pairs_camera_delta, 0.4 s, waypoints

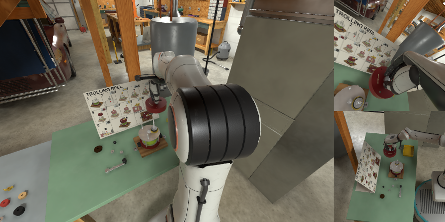R -62 -67 813, 0 76 65, -26 -63 73, 13, tips 21 49 177, 33 84 178, 9 84 178, -14 61 79, -31 60 72. Base. Camera 722, 0 -77 -63

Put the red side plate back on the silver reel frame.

position x=-37 y=+67 z=-77 rotation rx=-0.7 ry=+6.6 rz=+5.3 grip=-13 thumb thumb_x=+2 thumb_y=+19 thumb_z=-6 index index_x=-1 index_y=-8 index_z=-3 middle middle_x=-1 middle_y=-9 middle_z=-4 ring ring_x=+0 ring_y=+0 ring_z=+0 little little_x=+1 little_y=+0 little_z=+0 | base forward=+0 left=+0 turn_left=+0.0
